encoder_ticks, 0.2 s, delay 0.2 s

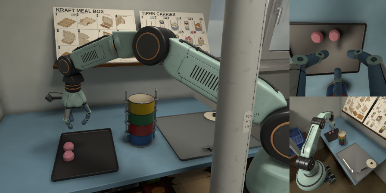R joints -42 55 51 -7 63 79, 508 461 131, 9 4 -100, 83 -56 5, 47, tips 0 -31 146, 27 16 146, -28 16 146. Torso joints 281. Base. Camera -277 431 545, 88 -31 -37, -32 -95 3
1569,2679,2627,1963,2765,2942,47,0,-31,146,27,16,146,-28,16,146,281,0,0,2048

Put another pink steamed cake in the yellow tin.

1546,2764,2551,1953,2710,2890,47,0,-32,147,27,16,146,-27,16,146,281,0,0,2048
